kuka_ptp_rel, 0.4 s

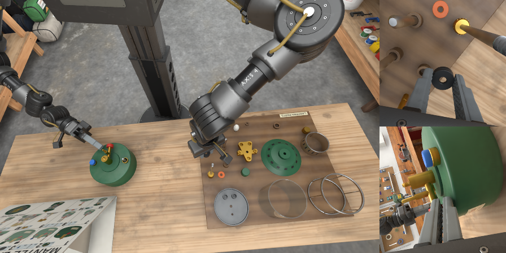R joints 38 36 -88 95 3 3 -46, 474 -19 85, 36 88 -30, -11 -28 -95, 4. L joints 85 54 -119 106 -59 -11 -4, 438 394 93, 1 0 -100, 60 -80 0, 28. Torso joints 930. Base. Camera 651 414 735, -43 -13 -89, -17 98 -6

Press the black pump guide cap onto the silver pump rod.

R: PTP_REL {A1 -0.03, A2 -0.06, A3 -0.02, A4 0.16, A5 0.03, A6 -0.24, A7 -0.08}
R: GRIP(7.1)
L: PTP_REL {A1 0.14, A2 -14.98, A3 4.20, A4 -0.25, A5 -4.75, A6 0.84, A7 27.25}
L: GRIP(0.0)
